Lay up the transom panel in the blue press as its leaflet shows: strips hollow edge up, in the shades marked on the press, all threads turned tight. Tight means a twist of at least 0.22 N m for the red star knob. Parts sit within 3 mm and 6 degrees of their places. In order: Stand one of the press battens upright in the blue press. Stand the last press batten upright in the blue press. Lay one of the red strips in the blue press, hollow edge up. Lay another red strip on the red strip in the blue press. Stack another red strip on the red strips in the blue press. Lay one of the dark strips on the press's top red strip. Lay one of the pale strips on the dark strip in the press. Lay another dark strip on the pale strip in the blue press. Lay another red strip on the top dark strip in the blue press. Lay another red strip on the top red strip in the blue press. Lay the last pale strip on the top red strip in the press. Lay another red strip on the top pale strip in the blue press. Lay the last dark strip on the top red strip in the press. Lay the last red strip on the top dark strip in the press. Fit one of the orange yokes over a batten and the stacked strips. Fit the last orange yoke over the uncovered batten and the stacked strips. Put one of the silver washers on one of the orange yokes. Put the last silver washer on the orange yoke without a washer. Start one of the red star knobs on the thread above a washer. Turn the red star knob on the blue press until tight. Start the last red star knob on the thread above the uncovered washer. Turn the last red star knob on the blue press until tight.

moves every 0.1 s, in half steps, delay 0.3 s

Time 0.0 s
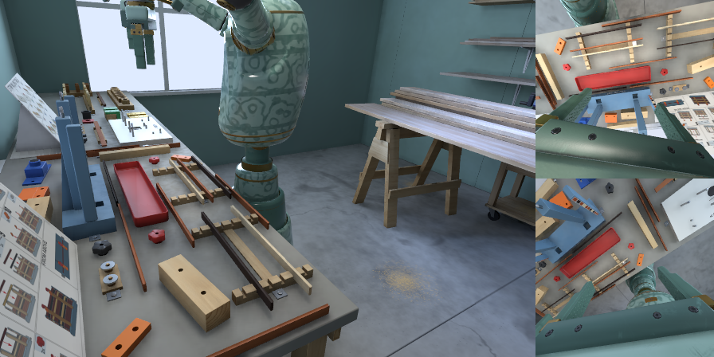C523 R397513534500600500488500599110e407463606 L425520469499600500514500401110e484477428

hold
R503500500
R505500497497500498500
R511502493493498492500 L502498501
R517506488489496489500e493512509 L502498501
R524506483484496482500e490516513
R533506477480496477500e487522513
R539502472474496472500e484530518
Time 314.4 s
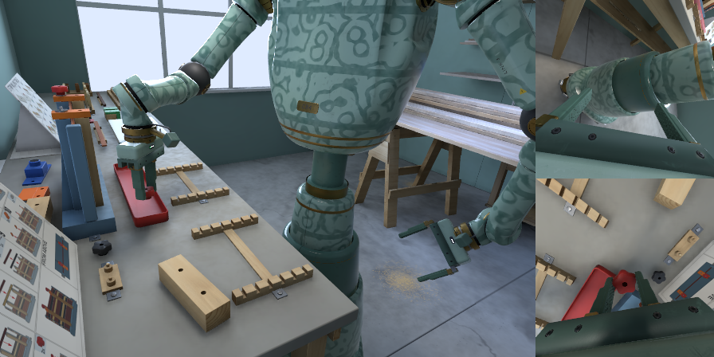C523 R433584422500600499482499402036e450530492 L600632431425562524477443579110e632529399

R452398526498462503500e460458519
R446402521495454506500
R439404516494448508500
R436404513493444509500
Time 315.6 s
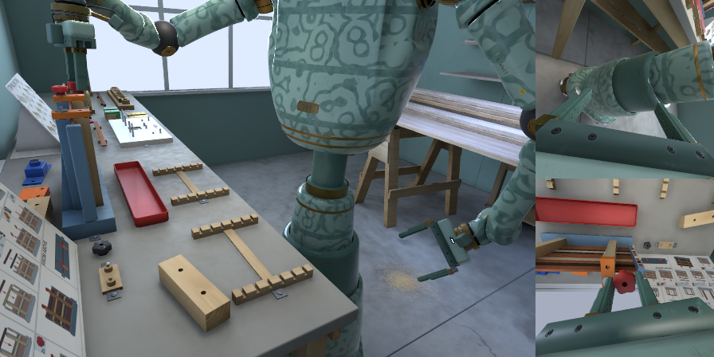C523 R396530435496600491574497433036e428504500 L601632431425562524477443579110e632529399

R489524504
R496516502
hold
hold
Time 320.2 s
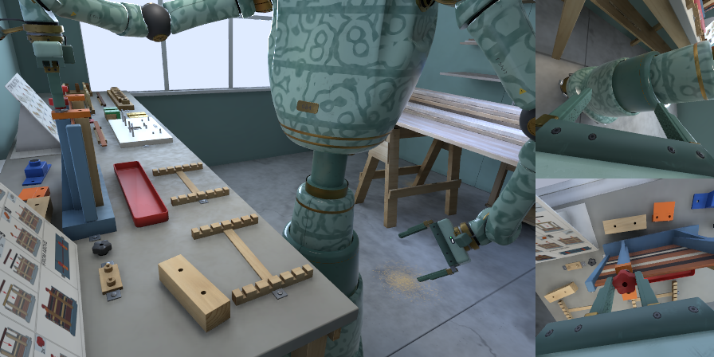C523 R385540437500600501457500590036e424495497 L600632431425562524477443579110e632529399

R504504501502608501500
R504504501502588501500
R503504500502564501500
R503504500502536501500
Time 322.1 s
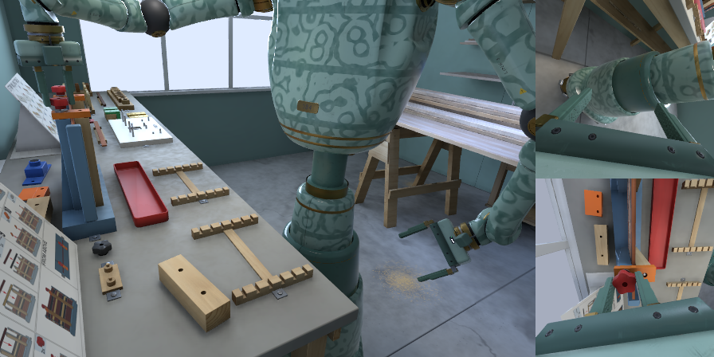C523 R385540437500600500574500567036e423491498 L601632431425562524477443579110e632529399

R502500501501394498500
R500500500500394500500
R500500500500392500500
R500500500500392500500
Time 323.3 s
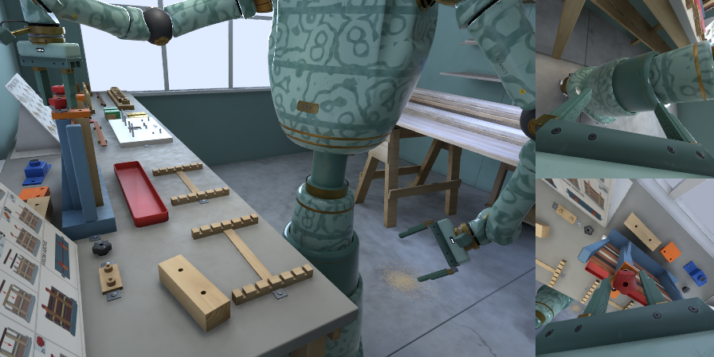C523 R386541437500600501400500509049e425497496 L600632431425562524477443579110e632529399

R500500500500396500500
R500498500500396500500
R502500501500394500500
R500500500500394500500
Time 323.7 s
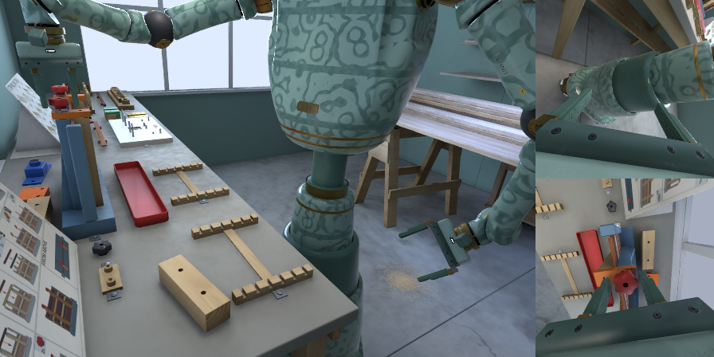C523 R386541437500600501423501436049e426499495 L600632431425562524477443579110e632529399

R500500500500392500500
R500500500500398500500e507512491
R502500501500416500500
R502500501500438500500
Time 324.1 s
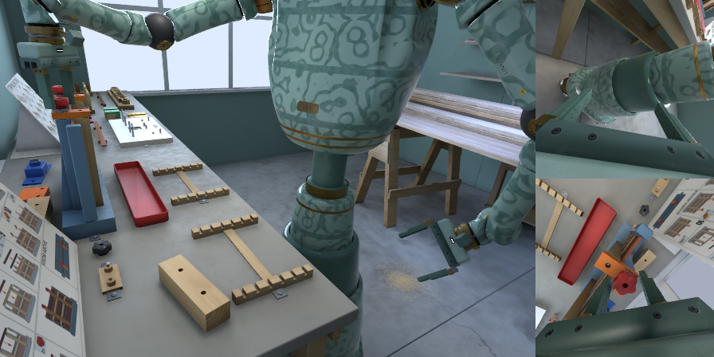C523 R386541437500600501490501400049e427500495 L600632431425562524477443579110e632529399

R500500500500466500500
hold
hold
hold
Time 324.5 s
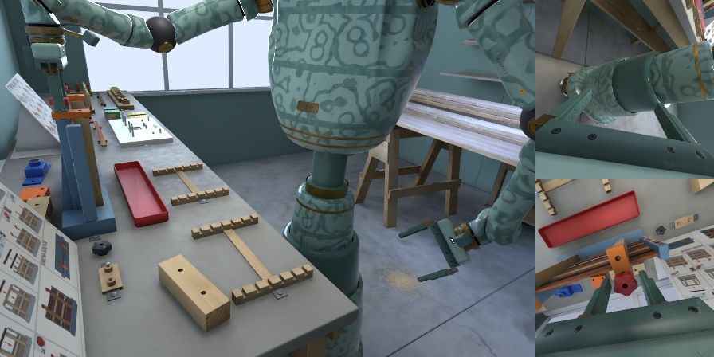C523 R386541437500600501544501410049e428502493 L600632431425562524477443579110e632529399

R500498503500502500460
R500498503500508500460
R500500500502544501463
R500500500502584501500
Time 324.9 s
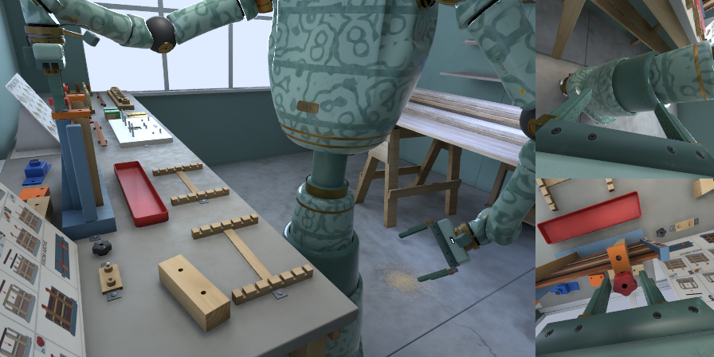C523 R386541437500600501546501411044e428502493 L600632431425562524477443579110e632529399

R500500500500604500500
R499500502500608500500
R499498502500606503500
R500498503502608501500
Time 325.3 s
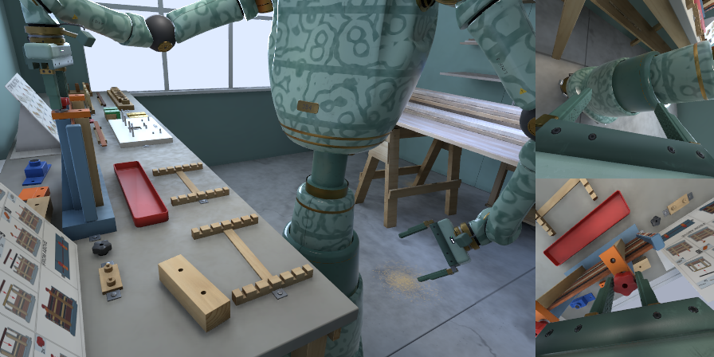C523 R386541437500600501507501400036e428501494 L601632431425562524477443579110e632529399

R500498503500608500500
R500498503502608501500
R500498503502606501500
R500498503500606500500e499496504
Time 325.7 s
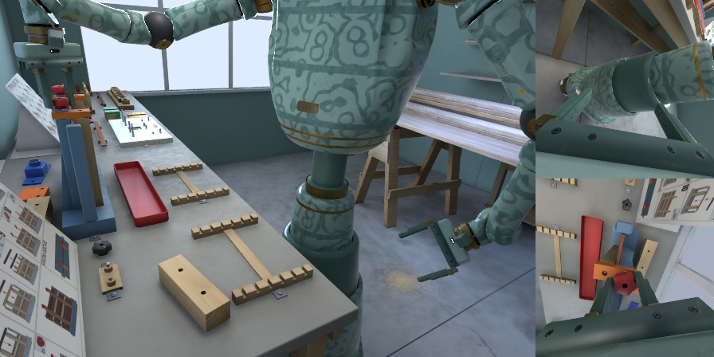C523 R386541437500600501434500425036e426499495 L600632431425562524477443579110e632529399

R502498504502606501500
R502498504502608501500
R502498504500606503500
R502498504502606501500
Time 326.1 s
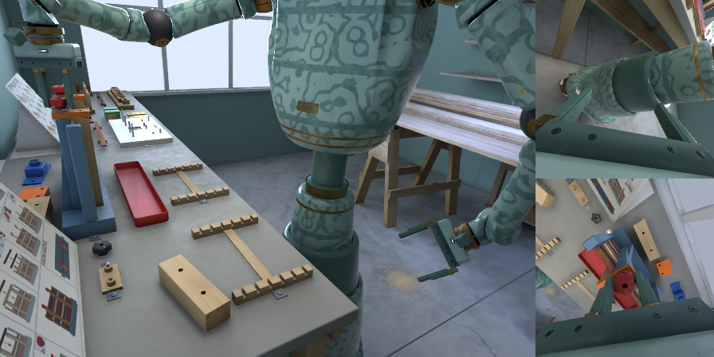C523 R386541436500600501400500493036e426498496 L600632431425562524477443579110e632529399

R503498502502606501500
R503498502500608503500
R503498502500606503500
R505498504502608501500
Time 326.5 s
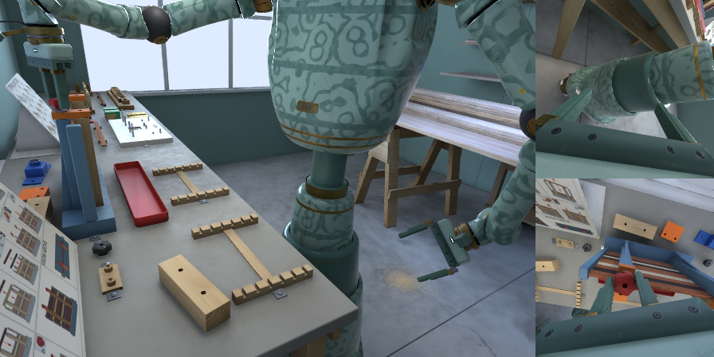C523 R385541437500600501424500566036e425496496 L600632431425562524477443579110e632529399

R503498502502608501500
R504498501502608501500e500498500
R504498501502608501500
R504498501502602501500
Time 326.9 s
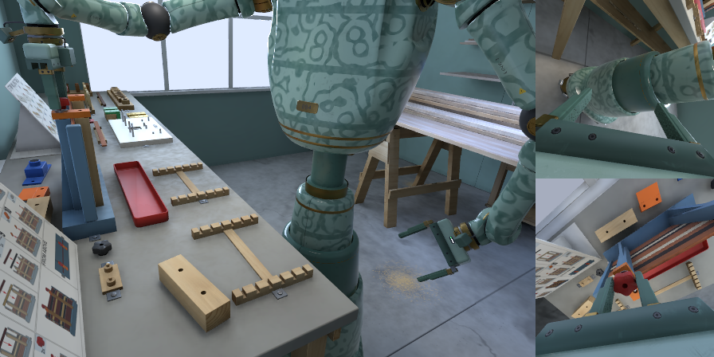C523 R385541437500600500493500600036e424494497 L600632431426562524477443579110e632529399

R504498501502584501500
R504498501502562501500
R503498500502532501500
R503498500502512501500
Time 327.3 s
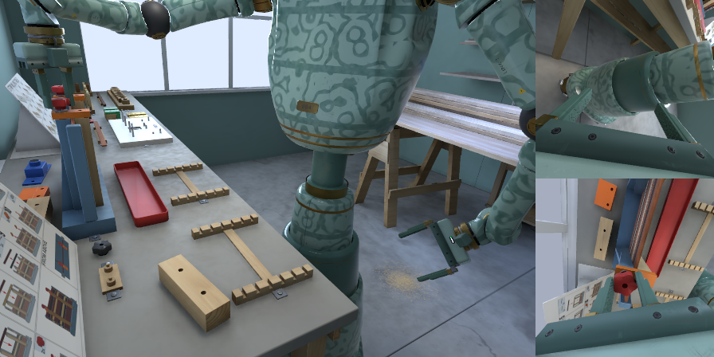C523 R385541437500600500564500577036e424493498 L600632431425562524477443579110e631529399

hold
hold
R504498498502456501513
R504498498502412501500
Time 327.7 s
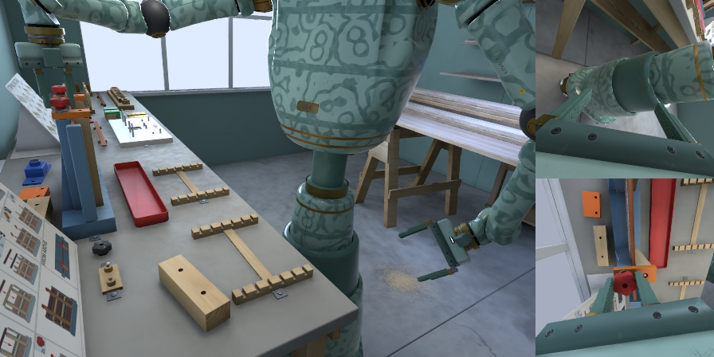C523 R385541437500600500579500562036e423492498 L600632431425562524477443579110e632529399

R503498500501392498500
R500500500501394498500
R499500502500394500500
R499500502500394500500
